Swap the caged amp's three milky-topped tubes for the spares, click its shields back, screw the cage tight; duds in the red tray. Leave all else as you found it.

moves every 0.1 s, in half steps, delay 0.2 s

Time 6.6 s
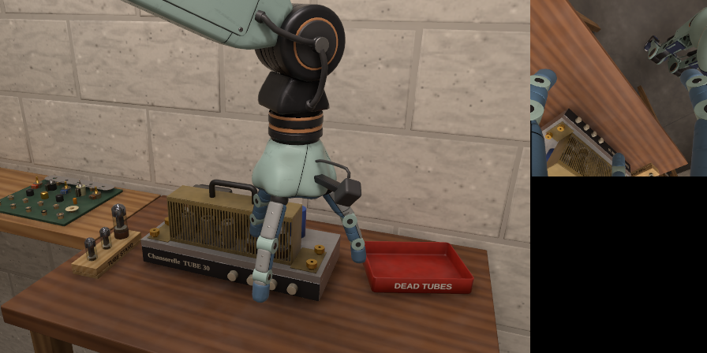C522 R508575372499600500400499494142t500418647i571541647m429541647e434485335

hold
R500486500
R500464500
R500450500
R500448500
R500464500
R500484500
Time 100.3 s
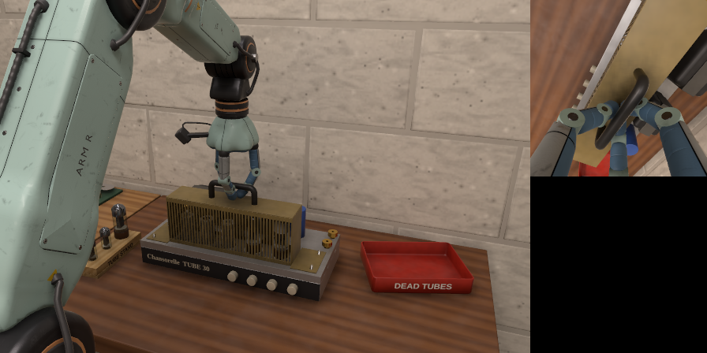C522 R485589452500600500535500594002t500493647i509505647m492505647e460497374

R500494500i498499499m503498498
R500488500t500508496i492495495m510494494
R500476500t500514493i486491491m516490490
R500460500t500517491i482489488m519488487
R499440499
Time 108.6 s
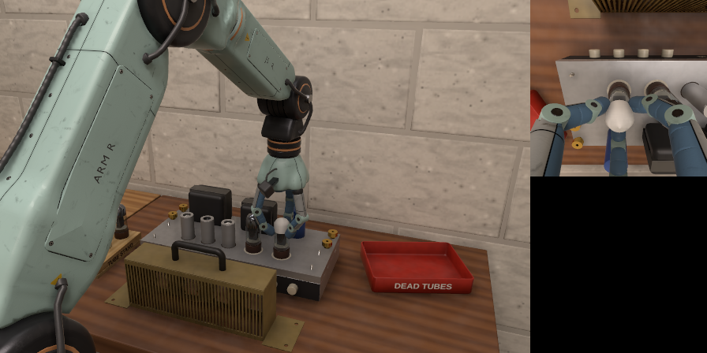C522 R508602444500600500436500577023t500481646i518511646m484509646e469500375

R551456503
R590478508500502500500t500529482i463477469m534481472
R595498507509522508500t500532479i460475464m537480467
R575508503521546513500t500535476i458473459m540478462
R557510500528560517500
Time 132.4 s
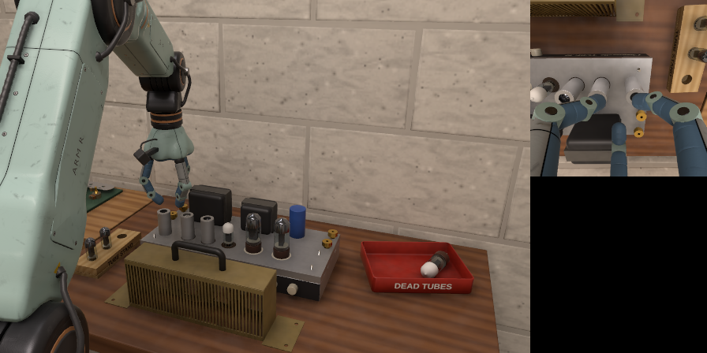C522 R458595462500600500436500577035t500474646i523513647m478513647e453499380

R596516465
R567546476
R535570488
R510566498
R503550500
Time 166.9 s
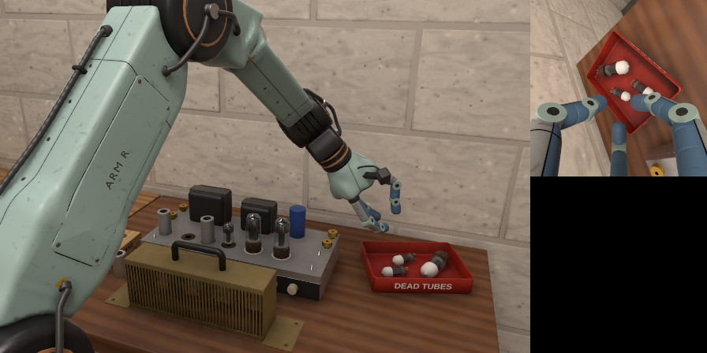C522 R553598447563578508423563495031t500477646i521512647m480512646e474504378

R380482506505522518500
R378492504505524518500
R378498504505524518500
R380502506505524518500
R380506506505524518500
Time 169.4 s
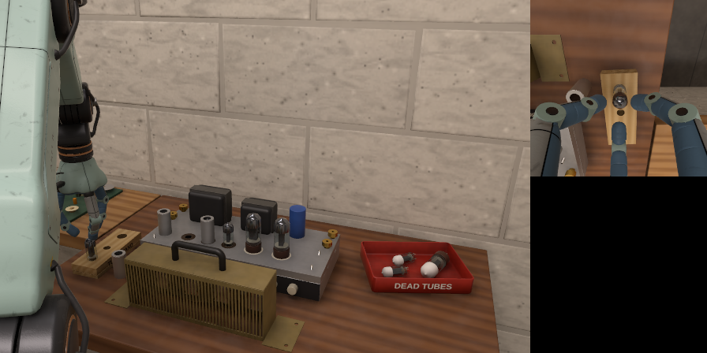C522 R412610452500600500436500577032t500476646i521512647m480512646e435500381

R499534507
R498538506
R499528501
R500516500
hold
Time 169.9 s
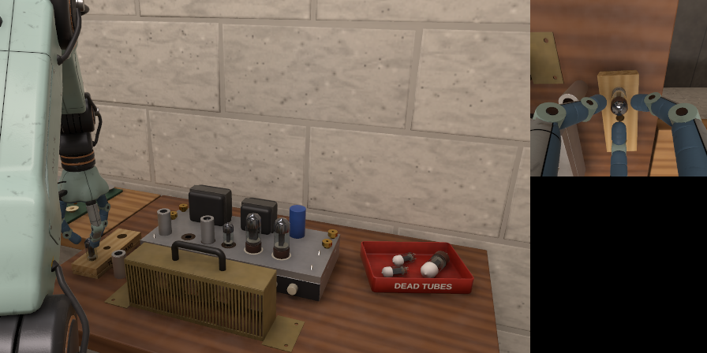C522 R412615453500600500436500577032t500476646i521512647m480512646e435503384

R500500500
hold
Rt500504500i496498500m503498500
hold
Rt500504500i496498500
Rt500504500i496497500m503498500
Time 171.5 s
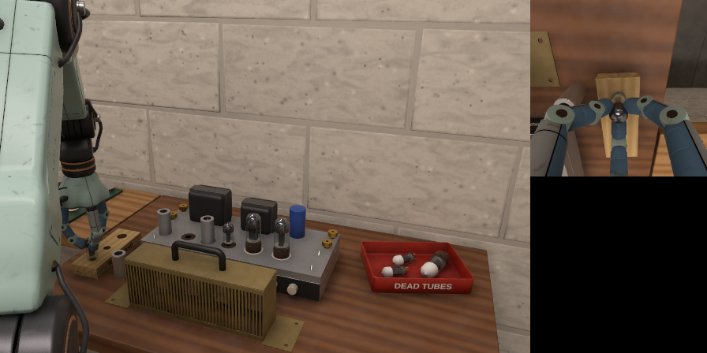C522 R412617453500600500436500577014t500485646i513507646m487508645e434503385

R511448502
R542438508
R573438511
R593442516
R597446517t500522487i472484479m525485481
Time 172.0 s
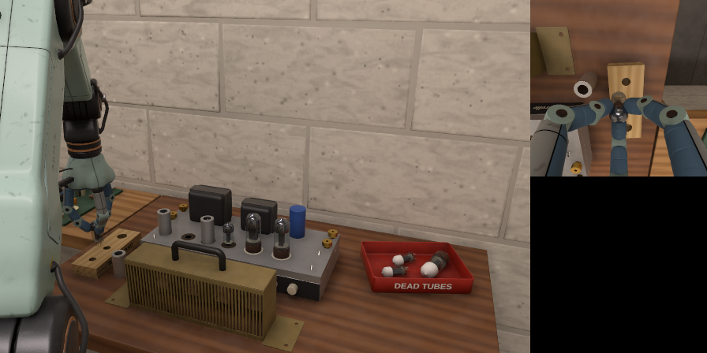C522 R418606454500600501436499577014t500485646i513507646m488508645e437500381

R597450517499500499500t500525485i469482475m528483478
R597454517t500527482i466480471m531481474
R600460520t500528481i465480469m532481472
R599472518t500526484i467481473m530482476
R582500514t500527483i466480471m530481474
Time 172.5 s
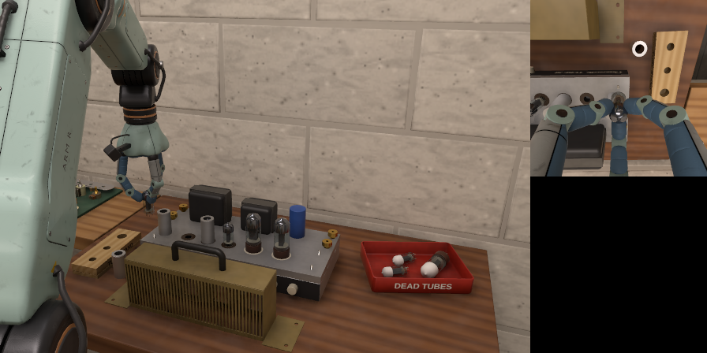C522 R447591459499600500436499577013t500485645i513507646m488508645e448497377

R557524511t500528482i465479469m532480472
R529524507t500526484i467481473m530481475
R509510502t500520489i473484481m523485483
hold
hold
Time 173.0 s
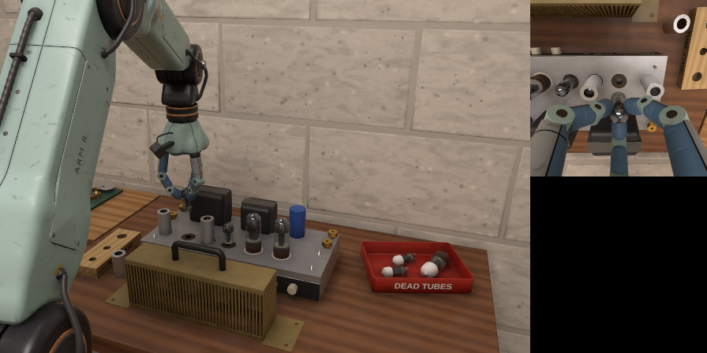C522 R460594462499600500436500577014t500485645i513507646m488508645e453500380

hold
R500500500
R500506500
R499532499
R497558500
R496560502
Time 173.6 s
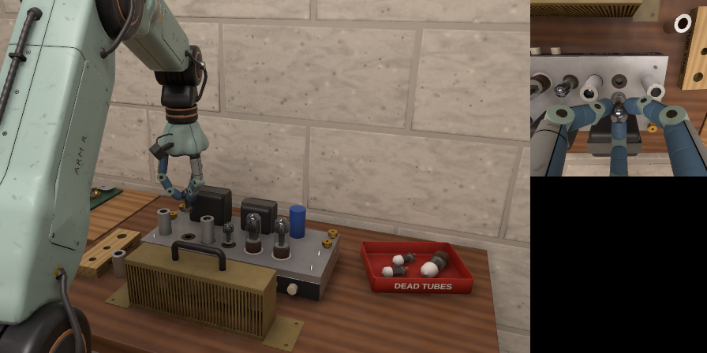C522 R460595461500600500436500577014t500485646i513507646m488508645e453500380

R499546501
R500532500
R501522499
R500510500
Rm523485483
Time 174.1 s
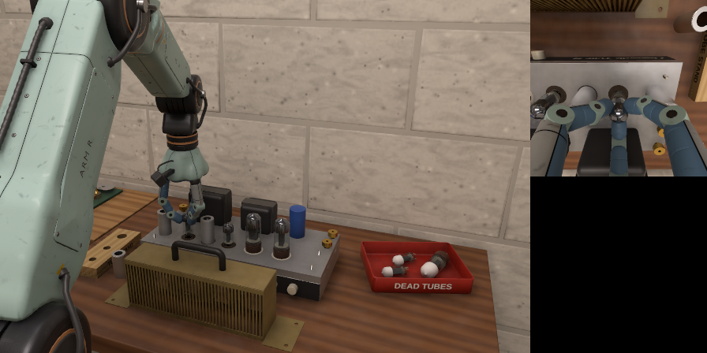C522 R460608461500600500436500577014t500485646i513507646m488508645e453503385

hold
hold
R500506500t500524485i469482476m527483478
R500512500t500525485i468482475m528482477
R500514500t501525484i468481474
R500520500t501529481i465479469m532480472
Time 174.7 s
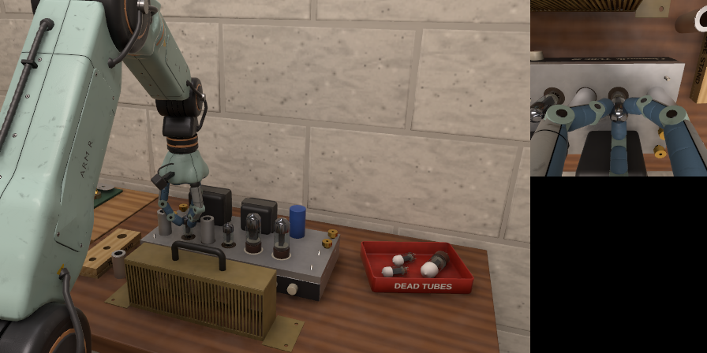C522 R460609461500600500436500577014t500485645i513507646m488508645e453504385

R500524500t501531478i462478464m535478467
R500528500t500534475i459477458m538477461
Ri459477459
hold
R500512503m538477462
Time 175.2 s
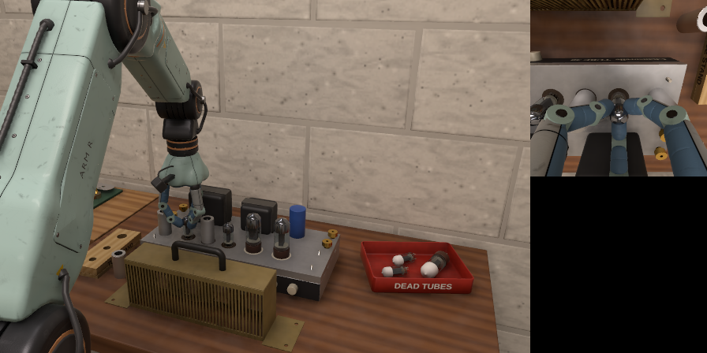C522 R460610461500600501436499577013t500486645i513507645m488508644e453504386

R500500503
R499498501
hold
hold
Rt500519489i476486483m523487484
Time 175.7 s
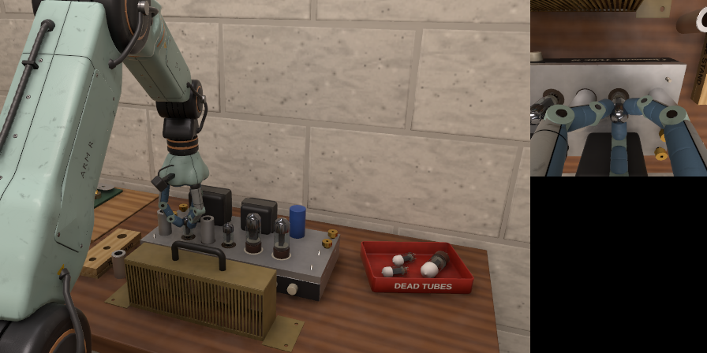C522 R460609461500600500436500577013t500486645i513507645m488508645e453504385

Rt500501500i499500500m501500500
Rt500498500i501501500m499501500
Rt500497500i503502500m497502500
Rt500493500i506504500m494503500
Rt500492500i508505500m492504500
Rt500494501i505503501m494503501
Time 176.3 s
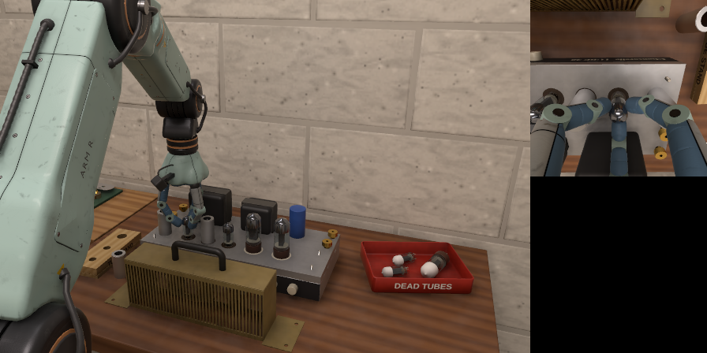C522 R460609461500600500436500577020t500482645i516509646m485509645e453504385

hold
R501484499
R500454500
R484444491
R452460473
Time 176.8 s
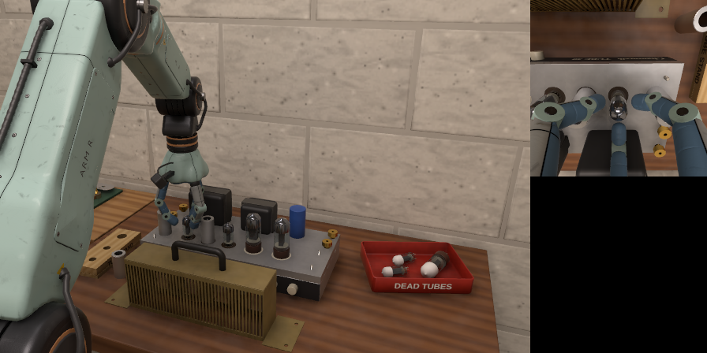C522 R460607461500600500436500577034t500475646i522513647m479513646e453503385

R425488460
R413514457
R414534455
R414542455
R427550462
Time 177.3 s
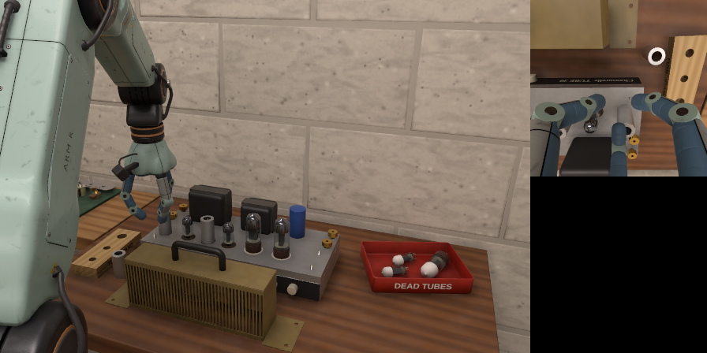C522 R441603452500600500436500577034t500475646i522513647m479513646e446496376

R450558475
R474548487
R490522496
R499504499
hold
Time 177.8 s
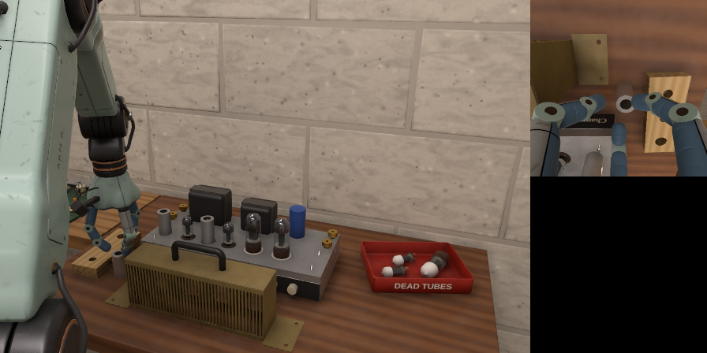C522 R429615446500600500436500577034t500475646i522513647m479513646e442498378

hold
R493516507
R487532512
R491536510
R497530503
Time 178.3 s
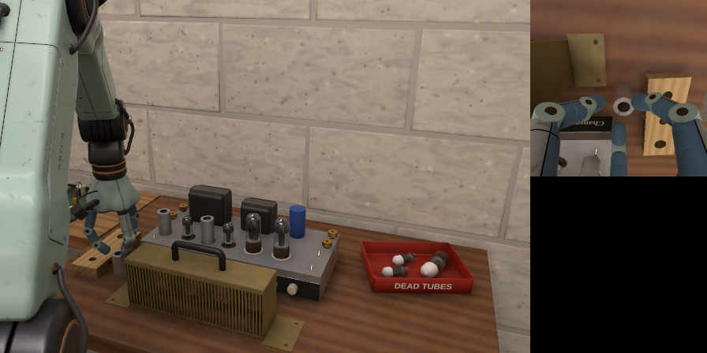C522 R428617446500600500436500577034t500475646i522513647m479513646e442498379

R500516500
hold
hold
Rt500505500i495497500m503498501
hold
Rt500505500i495497500m504498500
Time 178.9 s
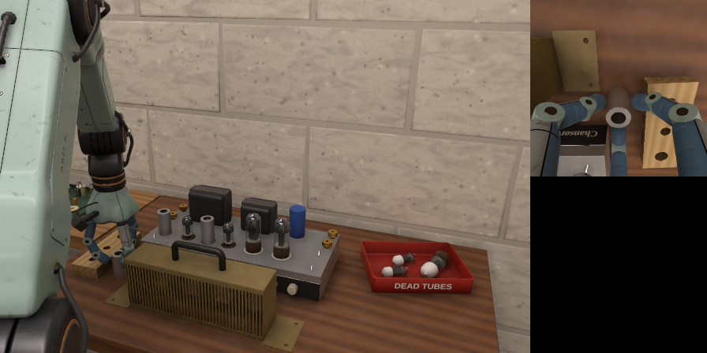C522 R427622447500600500436500577033t500476646i521512647m479513646e441501383

Rt500505500i495497500m505497500
Rt500505500i495497500m505497500
Rt500501500i498499499m502499499
R500502500t500512494i484491490m516491491
Rt500523486i471483478m529483479
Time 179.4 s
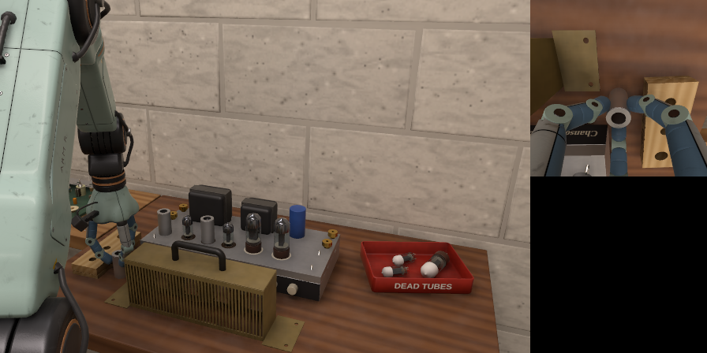C522 R427622447500600500436500577023t500481647i517510648m482510648e441501383

Rt500530480i464479468m536479469
Rt500529481i465480470m535479470
R501494501t500528482m535479471
R507470504i465479470
R517444507
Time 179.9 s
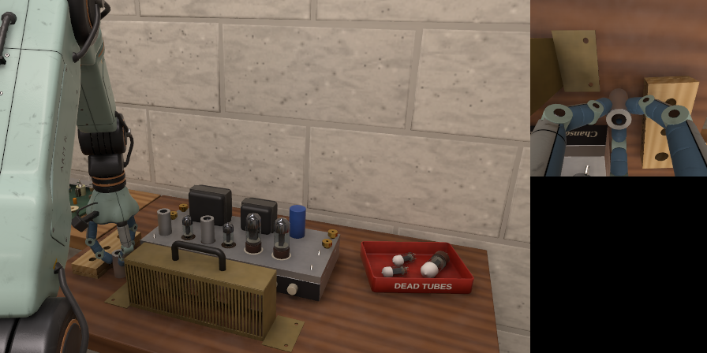C522 R427622447500600500436500577019t500483645i515509646m484510646e441501383

R541430515
R564426525
R577428534
R581432535
R581436535
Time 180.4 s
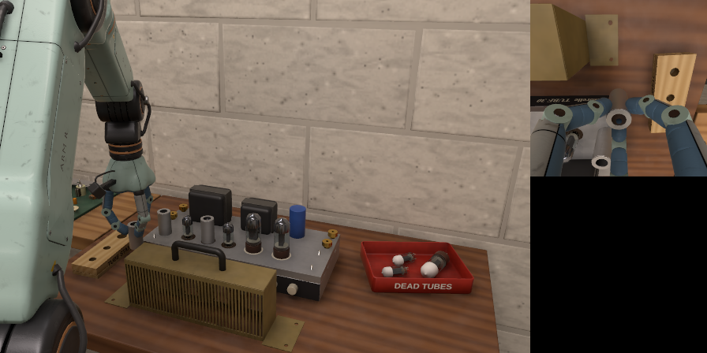C522 R440604453499600500436500577019t500483645i515509646m484510646e446497377

R580444534
R570470530
R552494522
R528502514
R509502505
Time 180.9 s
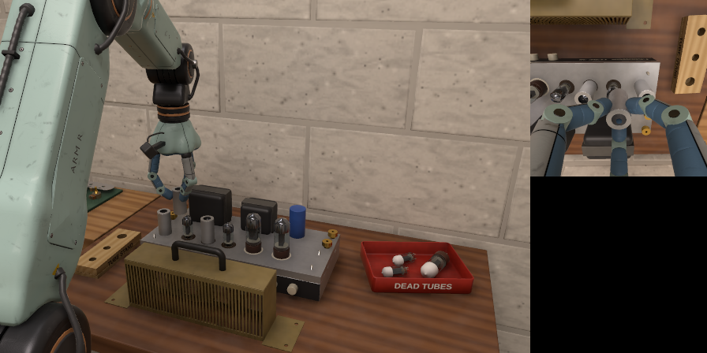C522 R458593460499600500436500577019t500483645i515509646m484510646e451498379

hold
hold
R496512499t500531478i461477463m539477464
R496526499t500535474i458475456m542475457
R496538499i457475455m542475456
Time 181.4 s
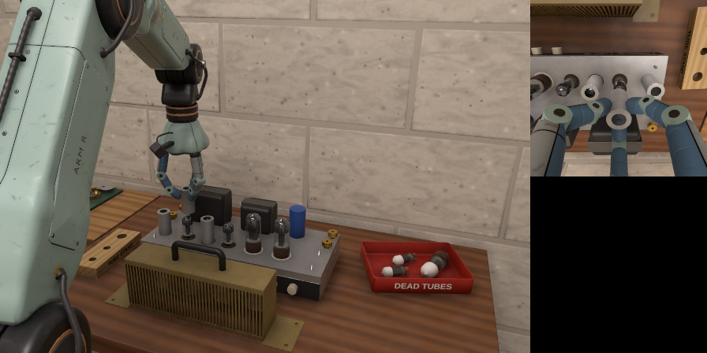C522 R460594461500600500436500577019t500483645i515509646m484510646e453500380

R499546501t500535474
R500550500m542474456
R500546500
R500534500
R500520500
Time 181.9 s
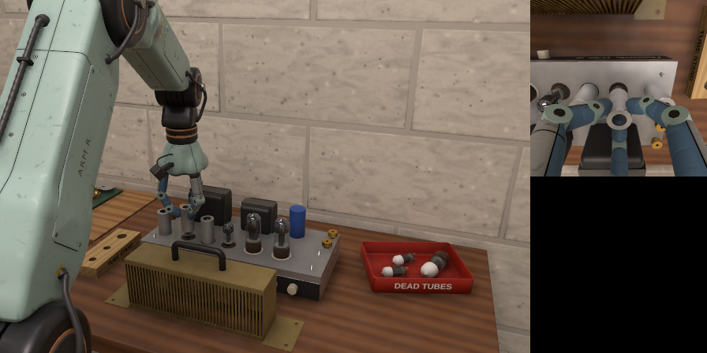C522 R460606461500600500436500577019t500484645i515509646m484510646e453503384

R501512501
R501518501
R500522503
R499526501
R499530501
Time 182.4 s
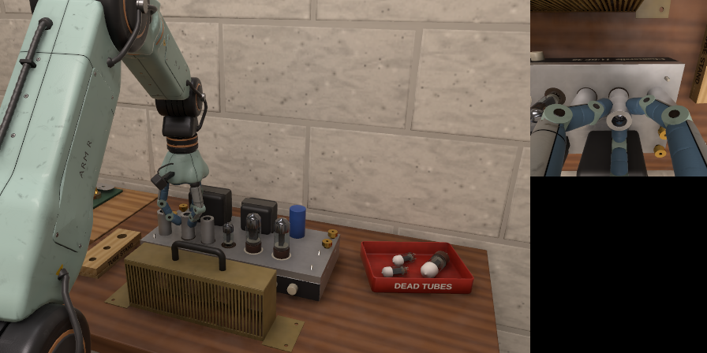C522 R460608461500600500436499577019t500484645i515509645m484510645e453503385

R500534503
hold
R500530503
R501514501
R501498501
R501498501
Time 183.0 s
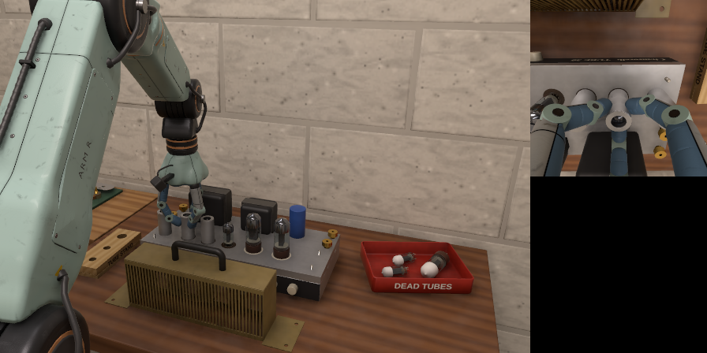C522 R460609461500600501436499577018t500483645i515509645m485509645e453504385

R501498501
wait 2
Rt500520489i474485482m525485483
Rt500501500i499500500m501500500
Rt500498500i501501500m499501500
Rt500496500i503502500m497502500
Rt500496499i502501499m497501499
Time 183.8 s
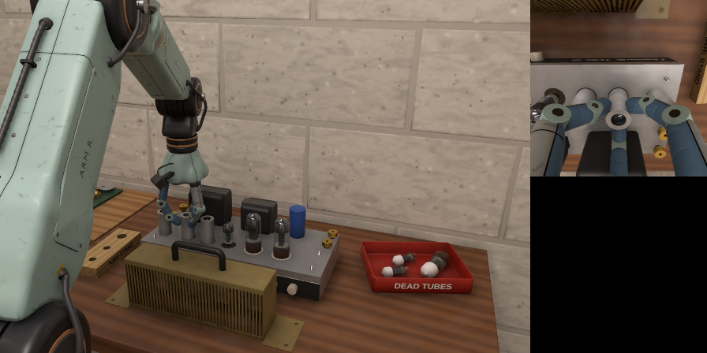C522 R460608461500600500436500577022t500481646i516509646m484510646e453503385

hold
Rt500499500i501501500m498501500
hold
R500484500i501501500
R500454500t500499501i503502501m498501501
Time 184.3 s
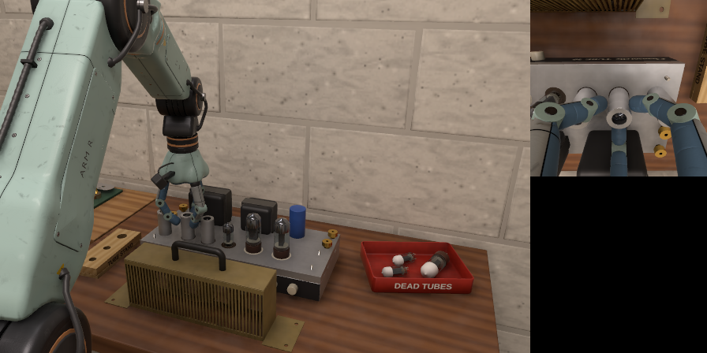C522 R460608461500600500436500577029t500477645i519511646m480512645e453503385

R481438507t500497501
R447442517i503501501m498501501
R435472525
R446514522
R470532513
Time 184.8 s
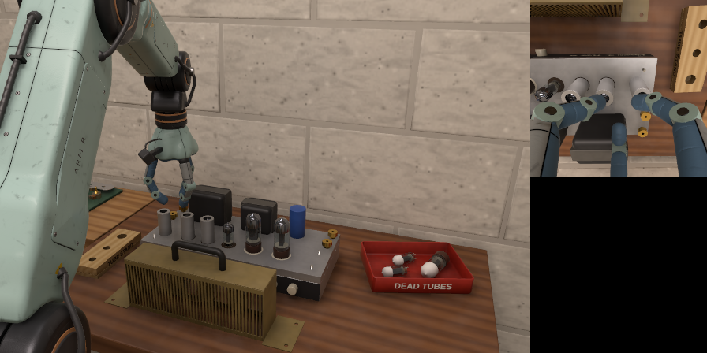C522 R451596464500600500436500577035t500475646i522513647m478513646e449501383

R488518505t500499500m499500500
R497504500i500501500
hold
hold
R501518496
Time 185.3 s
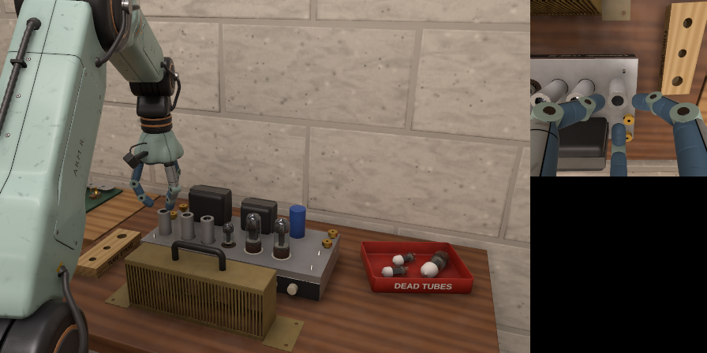C522 R447600466500600500436500577036t500474646i523513647m477513646e448503386

R501534493
R500536497
R500528500
R500516500
hold
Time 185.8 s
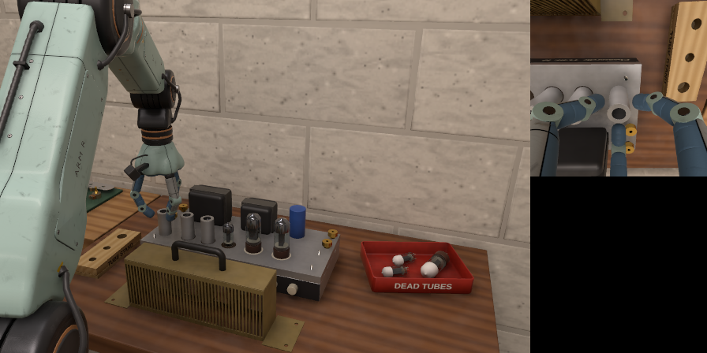C522 R447607465500600500436500577036t500474646i523513647m477513646e448505387

hold
hold
Rt500504501i496497500m504498501
hold
Rt500504500i496497500m504498500
Rt500506500i495497500m505497500
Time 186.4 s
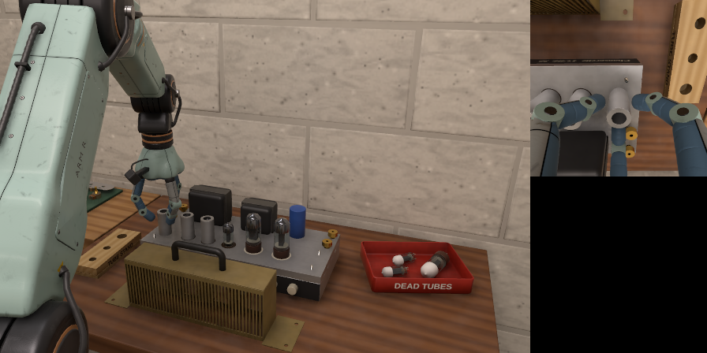C522 R447608465500600500436500577031t500476647i520512647m479512647e448505387

Ri495497500m505497500
Rt500505500i495497500m505497500
Rt500506497i491495495m509495495
Rt500518490i477487485m523487485
Rt500528482i466481472m534480472
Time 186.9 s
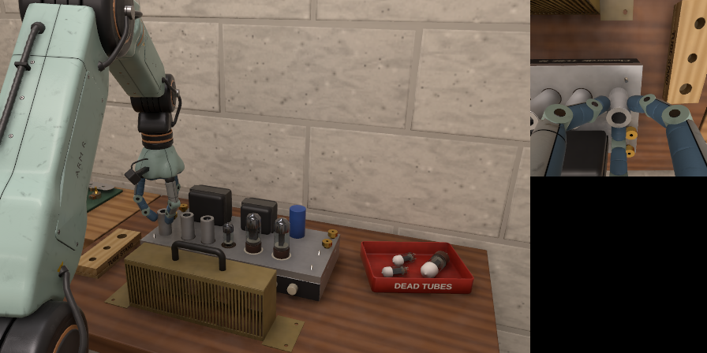C522 R447608465500600500436500577023t500481647i517510648m483510648e448505387

Rt500530481i465480470m536480470
Rt500528482i466479471m536480470
hold
R501484501
R503454500
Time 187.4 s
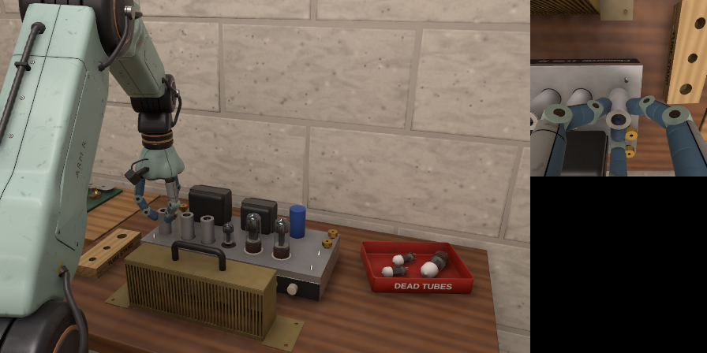C522 R447608465500600500436500577019t500483645i514510646m483509646e448505387

R515432495
R537424485
R565438478
R588468471
R599494467i467478472m537481470
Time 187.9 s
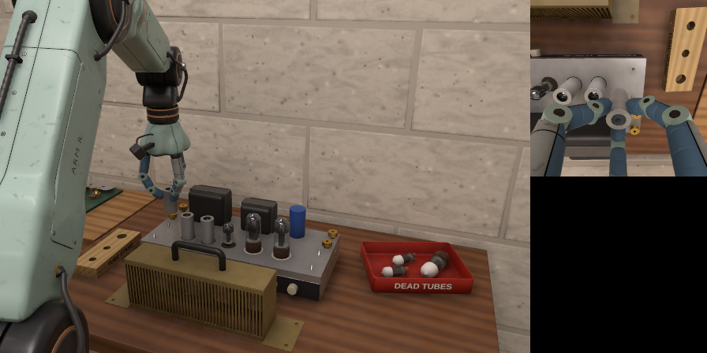C522 R455592463500600500436500577019t500483645i514510646m483509646e451499380

R599508467
R589512469
R574512474
R550508483
R521504495
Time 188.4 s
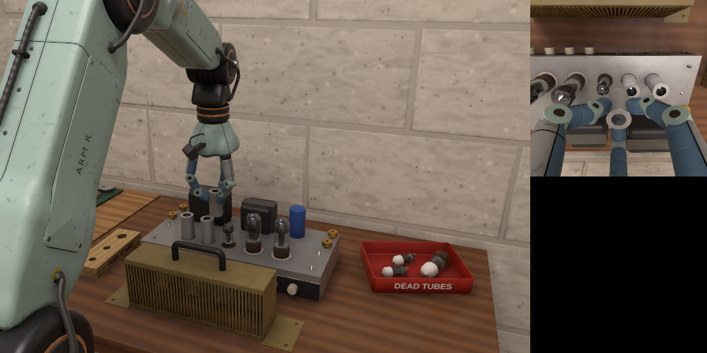C522 R479593454499600500436499577019t500483645i515509646m484509646e459498376

hold
hold
hold
R499512499t500534476i461474460m543477458
R497526500t500535474i459474457m544477455
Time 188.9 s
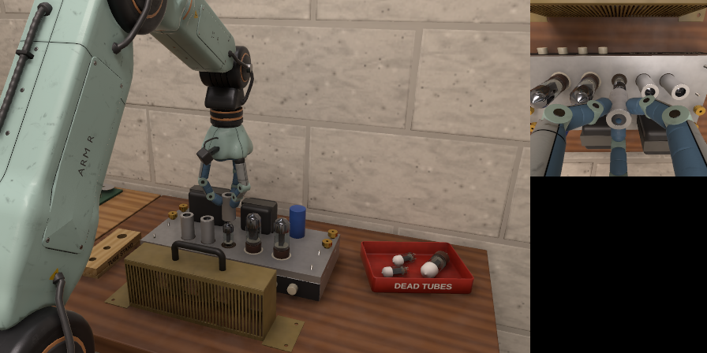C522 R482594454500600500436500577019t500483645i515509646m484509646e459498376

R497538500m544476454
R497546500t500535473i459474456
R500548500
R500546500
R500534500
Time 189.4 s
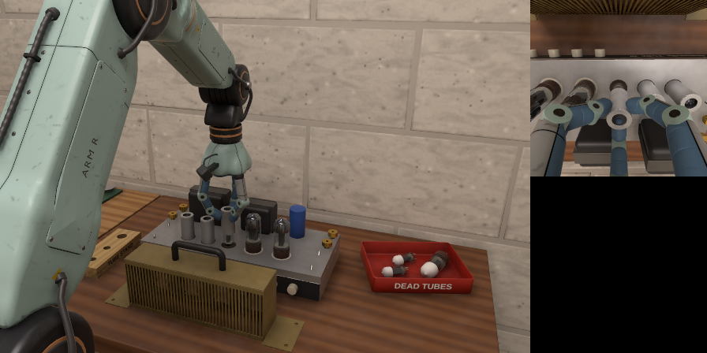C522 R481604453500600500436500577019t500484645i515509646m485510646e460500379

R501520501
R501514501
R501516501
R499522501
R499526501
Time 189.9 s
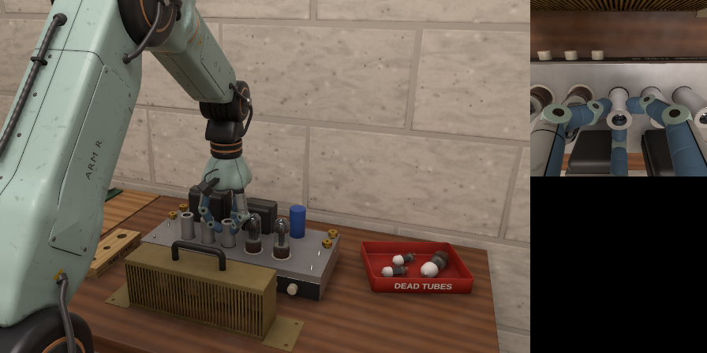C522 R481608453500600500436499577019t500483644i515509645m485510645e461502381

R501530501i457476457m542475457
R501532501
R501532501
R500530503
R500514503
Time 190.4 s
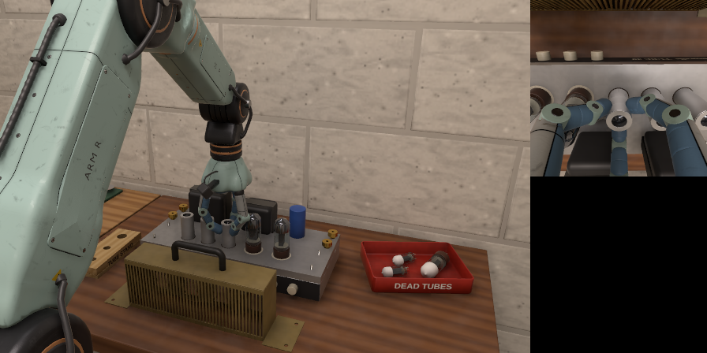C522 R481609453500600501436499577019t500483644i516509645m485509645e461502381

R500498503
R501496501
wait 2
Rt500520490i474485483m525485483
Rt500499500i499500500m501500500
Rt500498500i501501500m499501500
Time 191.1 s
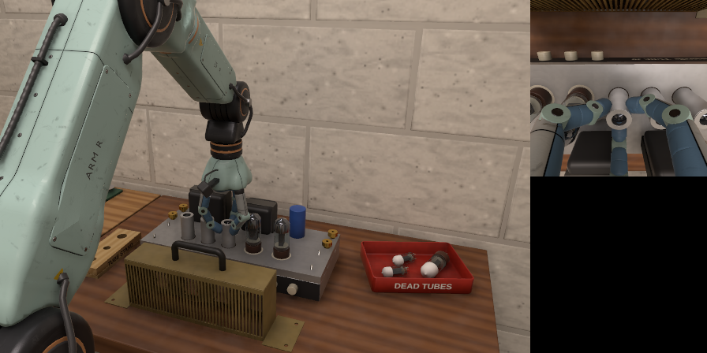C522 R481608453499600500436500577019t500483644i516508645m485509645e461501381

Rt500497500i503502500m497502500
Rt500495500i505503500m495503500
Rt500493501i505504500m493503501
Rt500495501m495502501
hold
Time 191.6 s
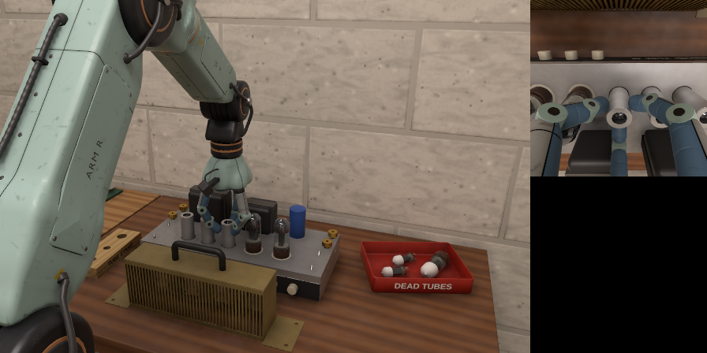C522 R482608453500600500436500577028t500478645i520511646m482511646e461501381

R500482500
R500452500
R495432485500504500500
R487432454500508500500
R484444440500524500500
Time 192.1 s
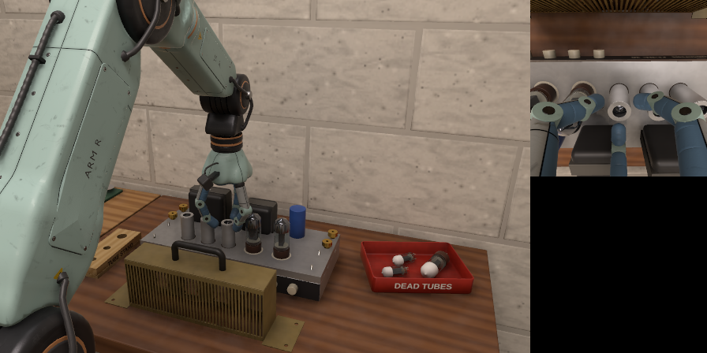C522 R482603454500600500436500577037t500473646i524514646m477513647e460500379

R485466444500548500500
R487482451499564501500
R489488452499570501500
R489488452499570501500
R487488454499568501500
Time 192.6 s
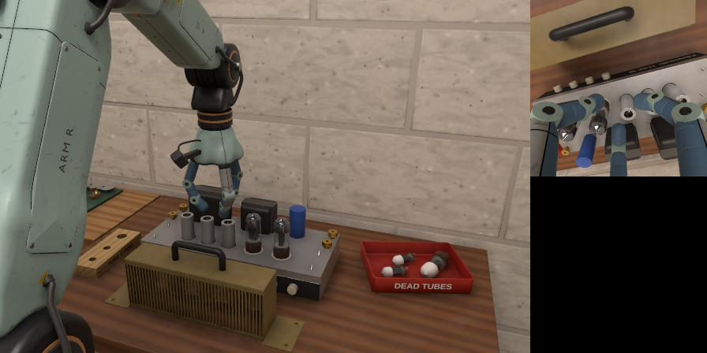C522 R478591440500600501464499593037t500473646i524514646m477513647e456491364

R486488450500566500500
R485488444500562500500
R487502446499546501500
R489528455
R493534469497504500500
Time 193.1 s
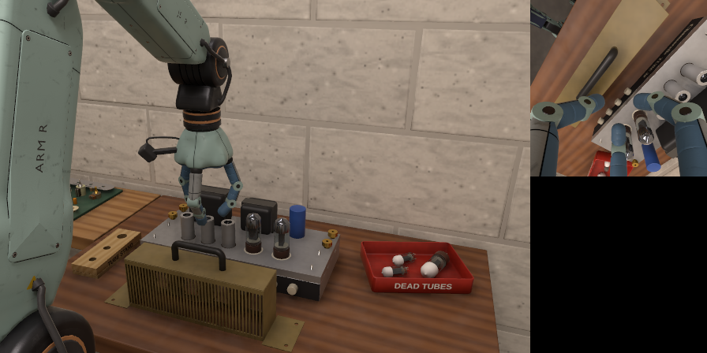C522 R474587427500600501526499597037t500473646i524514646m477513647e452485351

R496520486
R498504496500500500500
R500500500
hold
R501510501
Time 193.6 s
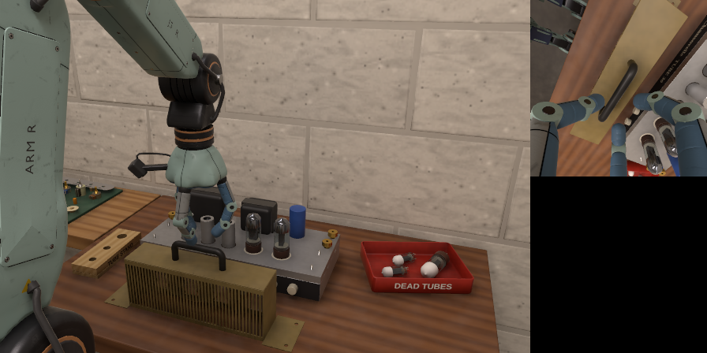C522 R473592420500600500535500594037t500473646i524514646m477513647e451485348

R501526501
R500538500
R500542500
R499536499
R498528496
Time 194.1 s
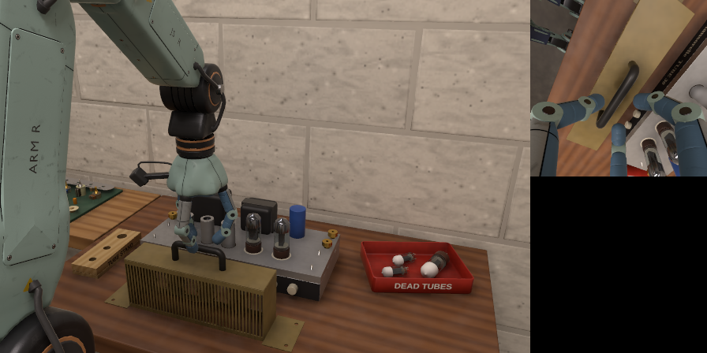C522 R473598420500600500535500594037t500473646i524514646m477513647e452486352

R498516493
hold
hold
hold
Rt500504501i496498500m504497500
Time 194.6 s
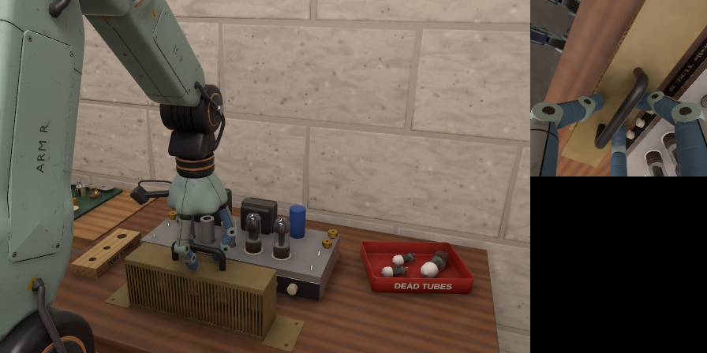C522 R473603419500600500535500594037t500473646i524514646m477513647e453486353

hold
Rt500504500i496498500m505497500
Rt500505500i496497500m505498500
Rt500505500i496497500m505498500
Rt500505500i496497500m505497500
Rt500505500i496498500m505497500
